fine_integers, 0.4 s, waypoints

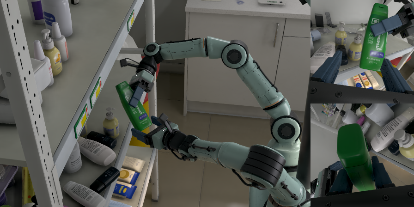R 530 -80 161, 23 87 -44, 57 -49 -66, 39. L 461 3 138, 78 -59 -21, -60 -80 3, 79. Camera 201 1121 1112, 15 -78 -61, -98 -18 -2
52974,-8019,16131,-20269,-5051,-6211,3855,46131,258,13780,20616,-6616,16515,7946

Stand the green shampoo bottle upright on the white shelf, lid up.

57688,-16319,16959,-22926,-5724,-9431,3354,54357,4507,10425,24054,-6586,14077,8546
